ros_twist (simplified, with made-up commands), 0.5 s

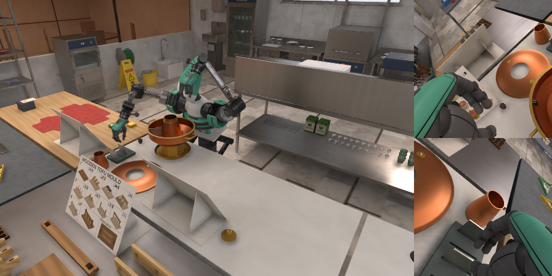R 641 -182 125, -1 0 -100, 100 1 -1, 16, tips 15 31 124, 24 62 125, 6 63 125, -10 40 66, -21 39 60. L 426 212 444, 0 -1 -100, -99 16 0, 24, tips 15 -27 125, 24 -66 125, 6 -66 125, -10 -40 66, -22 -39 60. Base. Camera 1506 1209 981, -69 -54 -48, -62 79 0

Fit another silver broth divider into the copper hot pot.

right_twist: {linear: {x: 0.002, y: -0.001, z: -0.017}, angular: {x: -0.01, y: -0.01, z: 0.00}}
right_gripper: {position: 0.016}
right_thumb: {thumb_x: 0.000, thumb_y: 0.000, thumb_z: 0.000}
right_index: {index_x: 0.000, index_y: 0.000, index_z: 0.000}
right_middle: {middle_x: 0.000, middle_y: 0.000, middle_z: 0.000}
right_ring: {ring_x: 0.000, ring_y: 0.000, ring_z: 0.000}
right_little: {little_x: 0.000, little_y: 0.000, little_z: 0.000}
left_twist: {linear: {x: 0.000, y: 0.000, z: 0.000}, angular: {x: 0.00, y: 0.00, z: 0.00}}
left_gripper: {position: 0.024}
left_thumb: {thumb_x: 0.000, thumb_y: 0.000, thumb_z: 0.000}
left_index: {index_x: 0.000, index_y: 0.000, index_z: 0.000}
left_middle: {middle_x: 0.000, middle_y: 0.000, middle_z: 0.000}
left_ring: {ring_x: 0.000, ring_y: 0.000, ring_z: 0.000}
left_little: {little_x: 0.000, little_y: 0.000, little_z: 0.000}
cmd_vel: {linear: {x: 0.000, y: 0.000}, angular: {z: 0.000}}
